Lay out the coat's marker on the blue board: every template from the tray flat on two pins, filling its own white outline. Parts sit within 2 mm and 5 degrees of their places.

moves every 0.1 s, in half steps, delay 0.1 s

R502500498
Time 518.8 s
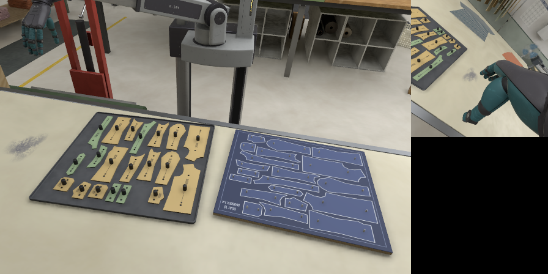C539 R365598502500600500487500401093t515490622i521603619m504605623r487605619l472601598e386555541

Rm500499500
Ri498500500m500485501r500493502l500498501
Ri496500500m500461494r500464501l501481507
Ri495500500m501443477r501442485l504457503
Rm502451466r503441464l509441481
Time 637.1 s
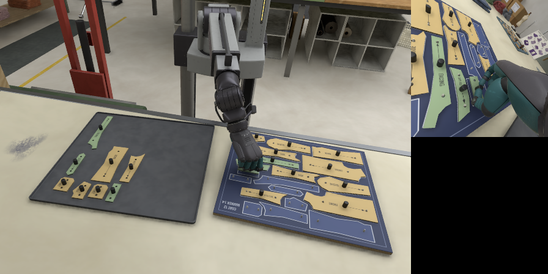C539 R542658415499600501554501416000t518536604i519559604m506532573r492529566l483531559e523605461

R500512496t499502499i501495498
R498516498
R498514500502500500500
R498508500
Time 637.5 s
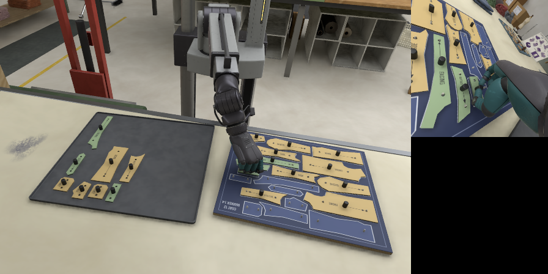C539 R542660415500600501557501418000t518536604i520559604m506532573r492529566l483531559e522607460

hold
hold
hold
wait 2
R498502496
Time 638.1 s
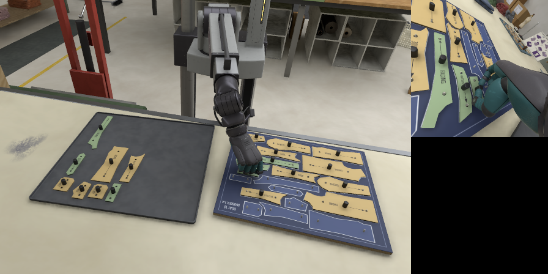C539 R542661415500600501557501418000t518536604i520559604m506532573r492529566l483531559e522608460

hold
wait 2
R500504498t500501499i500498499r500500499l500500501
Rt500500501i500500501r500500499l500500499
Rt500499500i500501500r499500500l501500500
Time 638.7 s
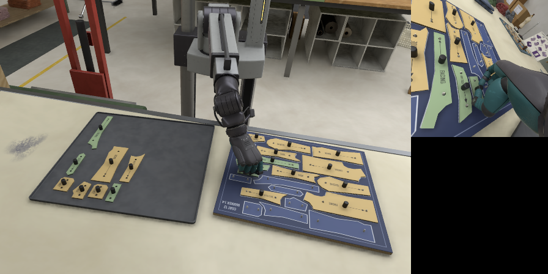C539 R542661415500600501557501418000t518536604i519559604m506532573r492529566l483531559e522608459

R498502498t500499500r499500500l501500500
R498496498t500499500i500501500r501500500l500500501
R498490498t500498500i500501500r501500500
R492478499500502500500t499494500i499505501m500500501
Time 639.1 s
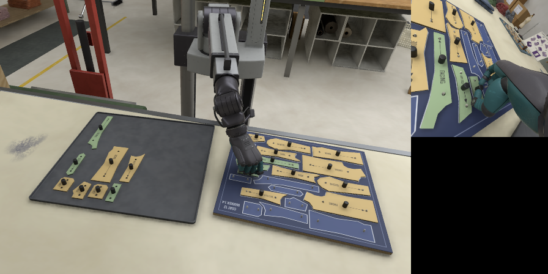C539 R542661415500600501557501418000t518534605i519561605m506532573r493529567l483531559e522608459

R484470499500506500500t500493501i499507501m500502507r499500503l500500502
R468476500500514500500t500497500m500503509l500499506
R450490502500522500500i499502500m500503509r499500503l500500505
R426498502500532500500t500501499m500502506r499501503l499502509
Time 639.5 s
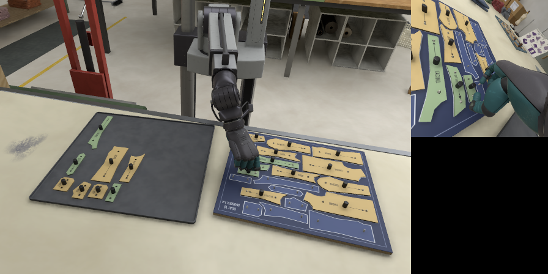C539 R538656415500600501551501414008t518528605i518567606m506534581r492529570l483530562e520604460

R406500503500540500500m500501504r500501503
R394500504498546500500r500501503
R388500505498548502500m500501502r500501503
R386500503500550502500r499501503
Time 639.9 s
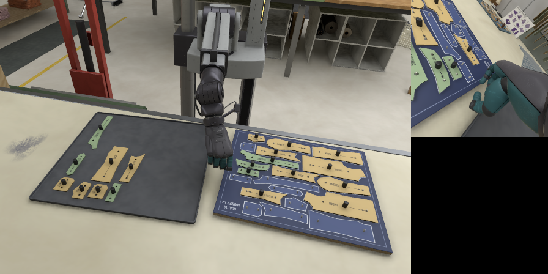C539 R518656416501600500524500403008t518529604i518567605m507536586r492530575l481532569e511604465

R384500503500550502500l501500501
R384500503500550502500l501500501
R384502503500550502500
R386500503500552502500
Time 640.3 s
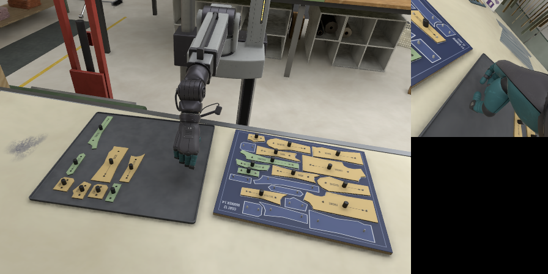C539 R495656417501600501489501401008t518529604i518567605m507536587r491531578l481532570e499604469

R386500503500552502500
R386500503498550502500
R384502503500550504500
R390502502500548504500
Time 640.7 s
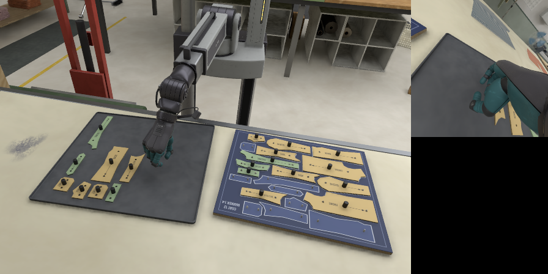C539 R471656418502600499454500411008t518529604i518567605m507536587r491531578l481532571e488604468

R400502502500544502500
R418506502500536502500
R434512501500528502500
R456514499500520502500
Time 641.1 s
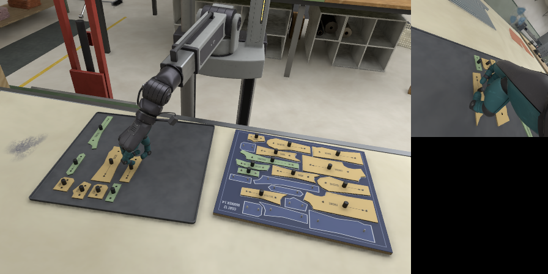C539 R452657418501600499431500428008t518529604i518567605m507536587r491531578l481532571e477605465

R472514500500512502500
R488512501500506502500
R494510498
hold
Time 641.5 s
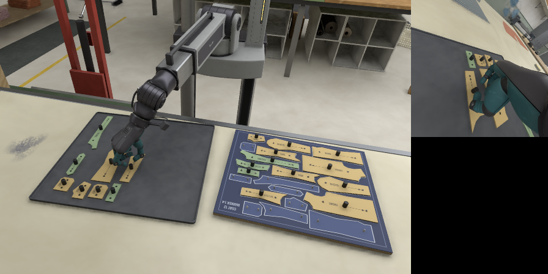C539 R447660419500600499425500434008t518529604i518567605m507536587r491531578l481532571e474607463

hold
R500500500
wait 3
R500510500t500503500i501496499
R502518500t500505500i501495499
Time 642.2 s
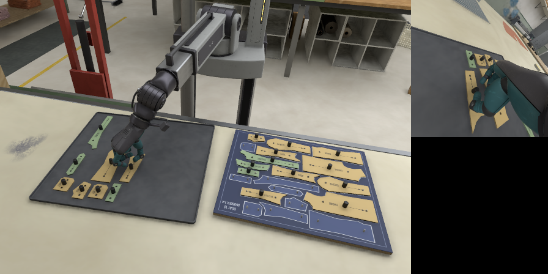C539 R447660418500600499425500434008t518529604i518567605m507536587r491531578l481532571e474608463

R502520500502502500500i501495499
R500516500i500495499
R498510500500500500500i500495499
Rt500502500i500496499
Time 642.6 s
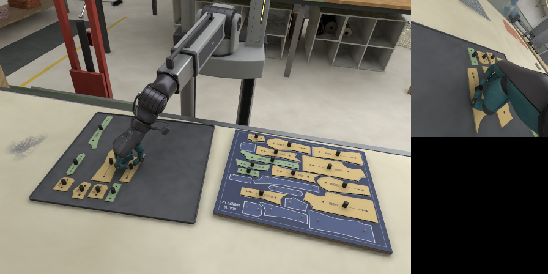C539 R447664419500600500425500434000t518533604i519561604m507536587r491531578l481532571e474610463

Rt500499500i500499500
Rt500501498i500498499m500499498r500499498l501500498
Rt500502497m500498496r500499496l502499496
Rt500505498i501496498m500498496
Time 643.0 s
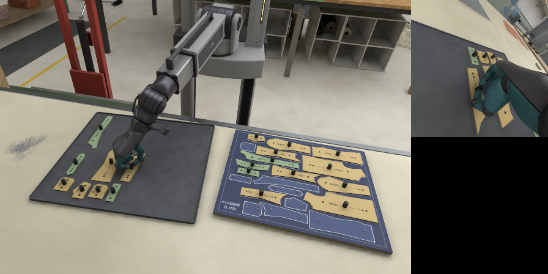C539 R447664419500600500425500434000t518533604i519559604m507536586r491531577l482532569e474611463

R500500498t500504499m500498496r500499496l502500496
Ri501496498m500498496r500499496l502500496
R500492498m500498496r500499496l501500496
R500482498m500499496r500499496l501499496
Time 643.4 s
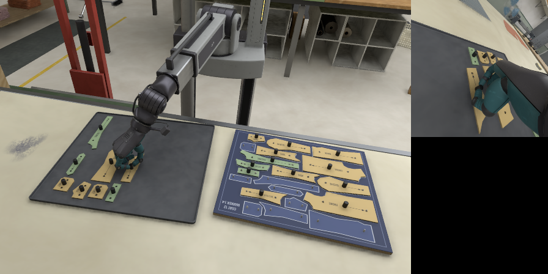C539 R447664419500600500425500434000t518535604i519559604m507533580r491530573l483531564e474611463

R506468498500498500500m500499496r500499496
R514460495500496500500m500499496r500499496l500500498
R531462488500488500500
R549470480500482500500m500500498r500500497
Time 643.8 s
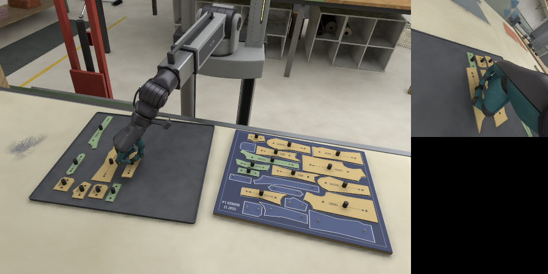C539 R449657418500600499426500432000t518536604i519559604m507532575r492528569l483531560e475606463

R570476473502474500500
R588482467502468500500m500501498r500501498l501500500
R601490462500462498500
R607496460500460498500
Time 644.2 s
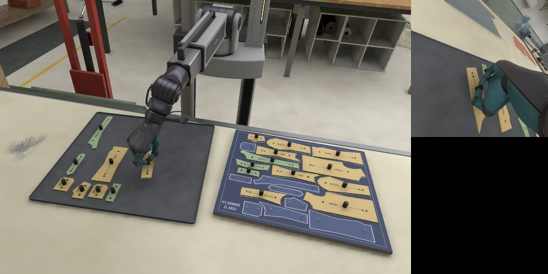C539 R465652412499600500441500419000t518536604i519559604m507532573r492529567l483531559e484601461

R613500457500458498500r500500497
R611500455500460498500
R611500457500460498500
R611500457500460498500
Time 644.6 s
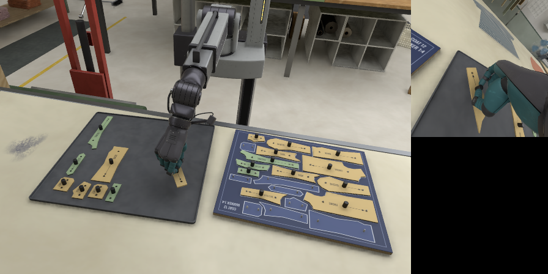C539 R488652404499600501467500406000t518536604i519559604m507533573r492529566l483531558e496601456

R613502457500458498500
R611502457500458498500
R611502457500458498500
R611500457500458498500
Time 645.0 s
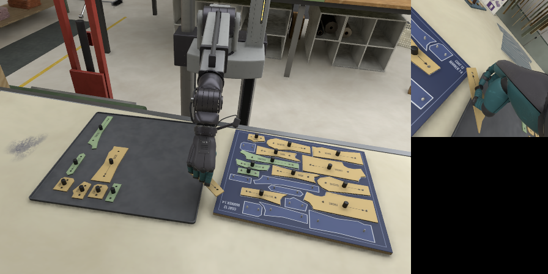C539 R511652395499600501496501400000t518536604i519559604m507533573r492529566l483531558e509601448

R611500457500458498500
R611502457500460498500
R613502457500460498500
R611500457500458498500
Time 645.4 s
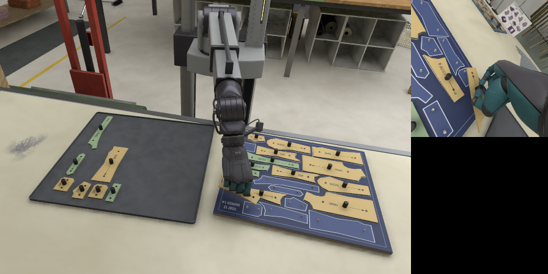C539 R535652386498600501525501403000t518536604i519559604m507533573r492529566l483531558e522601438

R603500462500460496500
R596502465500464496500
R578506470500472498500
R560512475500478498500
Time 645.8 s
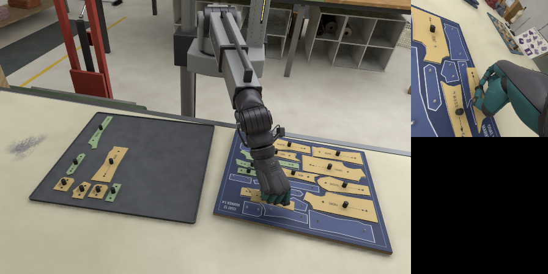C539 R556652379498600500550501413000t518536604i519559604m507533573r492529566l483531558e534601427

R541520483500484498500
R523524490500490498500
R512520495
R504514498500498500500
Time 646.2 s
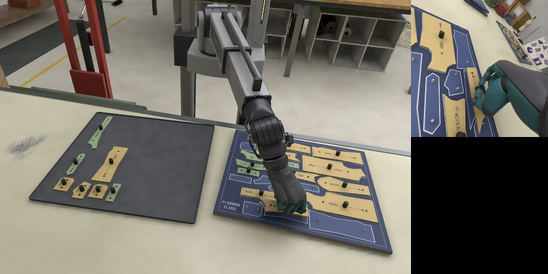C539 R564657376499600501558501419000t518536604i519559604m507533573r492529566l483531558e540604420

hold
R498502500
hold
hold
R498504498502508498500
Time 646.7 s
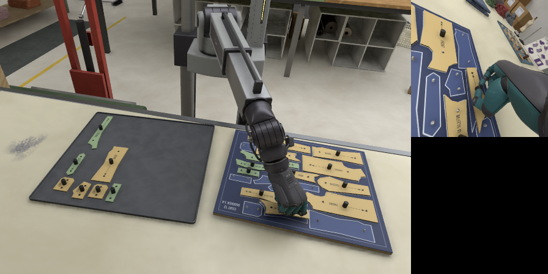C539 R564658376499600501559501419000t518536604i519559604m507533573r492529566l483531558e541606420

R496508498504514496500
R496512500502510498500
R498514500
R498512500
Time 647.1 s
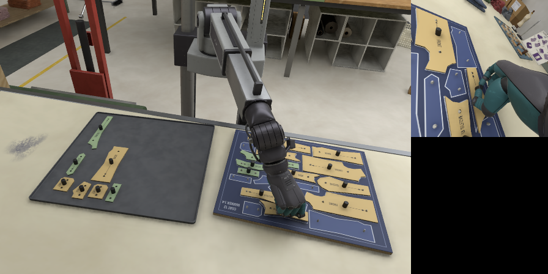C539 R564660376500600502553502415000t518536604i519559604m507533573r492529566l483531558e541607420

R498508500
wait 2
Rt501501499i500496498
R498502498i500499500r500500499
Rt500499500i500501500r500500501l501500500
Rr499500500l500500499
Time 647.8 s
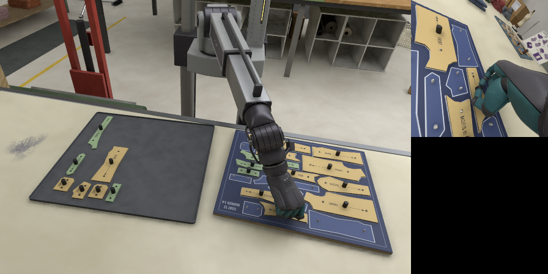C539 R564661376500600502553502415000t518536604i519559604m507533573r492529566l483531558e541609420

R498500500t499499500i500501500r500500499l499500500
R498496500t500498500r500500499l500500501
R498488500t500496501i500503500l500500501
R492476501500502500500t500493500i499507501m500501503r500500503l500500502
R484468501500506500500t500495500i499506501m500502508r500500505l501499505
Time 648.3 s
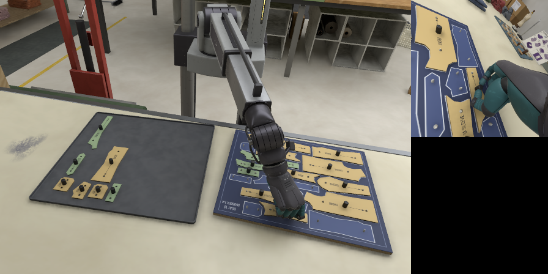C539 R564661376500600502553502415000t518533604i519562604m507533573r492529566l483531558e541608420

R468476502500510500500t500498500m500502511r500500505l500501508
R450490506500516500500m499502509l500501505
R429498510500524500500m500501503r500501503l500501504
R411500513500530500500i500499500m500501503r500501503
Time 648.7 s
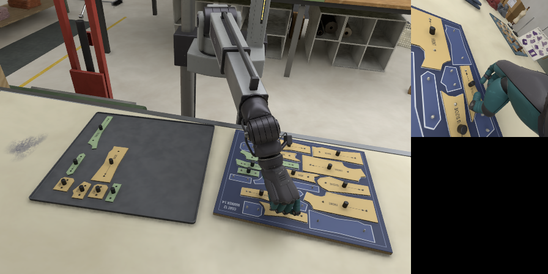C539 R558656376500600502547502412008t518528604i518567605m507535583r492529572l482531565e538605423

R399500514500532500500l500501502
R391500514500536500500r499501502l500501502
R389500515500536500500r499501502l500501502
R391500514500536502500m500501501l500501502
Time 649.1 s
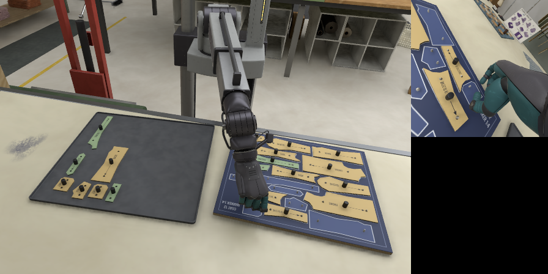C539 R538656379501600502526501403008t518528604i518567605m507536586r492530576l482532567e525605429

R391500514500536502500r500501501l500501502
R391500514498536502500
R389500515498538502500
R389500515500538502500l500500501
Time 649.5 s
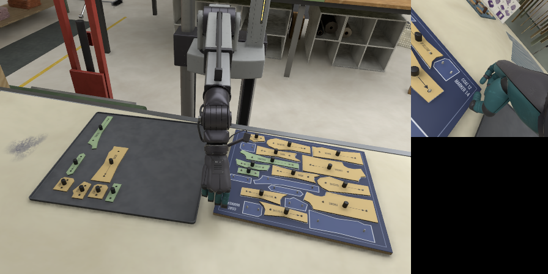C539 R516656382501600501500501400008t518528604i518567605m507536587r491531578l482533569e512605434

R391500514500536502500
R389500517500536502500l500500501
R389500517500538502500
R389500515500538502500
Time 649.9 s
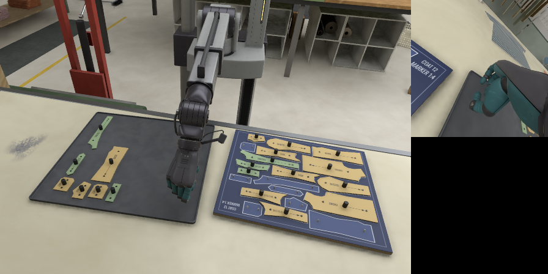C539 R493656386501600500474500403008t518528604i518567605m507536587r491531578l482532570e499605438

R391500512500536502500
R389502515500538502500
R391502514500538502500
R393500514500536502500
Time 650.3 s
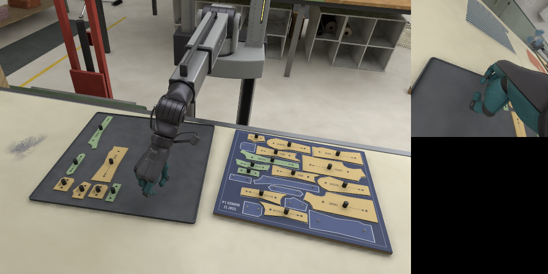C539 R470656389501600499449500414008t518528604i518567605m507536587r491531578l482532570e486605439

R397500512500534502500
R405502511502532502500
R423506510502526502500
R438510507500520502500
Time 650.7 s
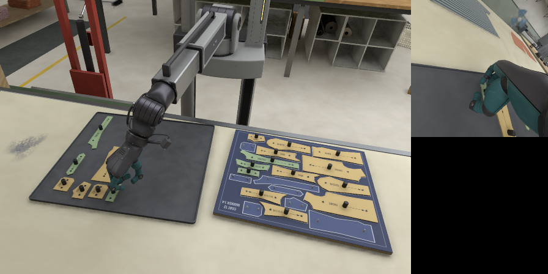C539 R449656392501600499430500429008t518528604i518567605m507536587r491531578l482532570e473605438

R458514505500514502500
R474514502500510502500
R488512501
R496510500
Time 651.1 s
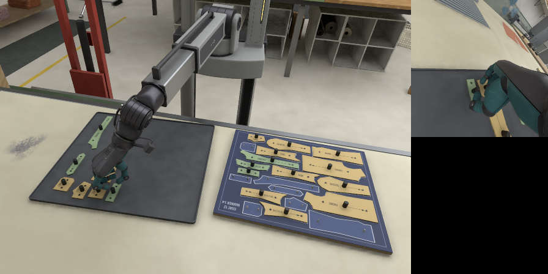C539 R439659393500600499422500438008t518528604i518567605m507536587r491531578l482532570e467607437

hold
hold
hold
R500508500t500504499i500496499
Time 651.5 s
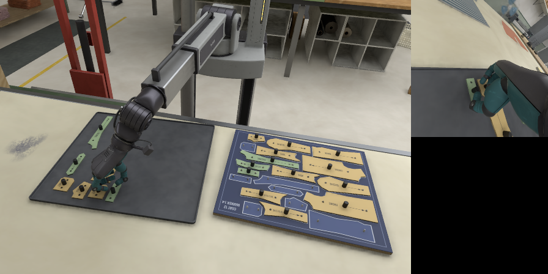C539 R439660393500600499421500438008t518528604i518567605m507536587r491531578l482532570e467608437

R502516500t500505500i501495499
R502520498i501495499
R500518498i501495499
Rt499502500i500495499
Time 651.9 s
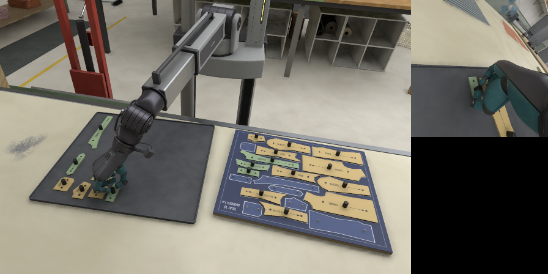C539 R439663393500600499422500438001t518533604i519561604m507536587r491531578l482532570e467610437

Ri500495499
Rt500499499i500499500
Rt501502498i501498499m500499497r500499497l501500499
Rt501503498i501498498m500498496r500499496l501499496
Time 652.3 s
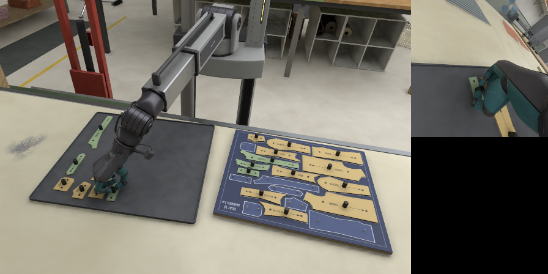C539 R439664393500600499422500438000t517533604i519558604m507536587r491531578l482532570e467611437

Rt501505498i501496497m500498496r500499496l502499496
Rm500498496r500499496l501499496
Ri500495498m500498496r500499496l501499496
R500492500m500499496r500499496l501499496
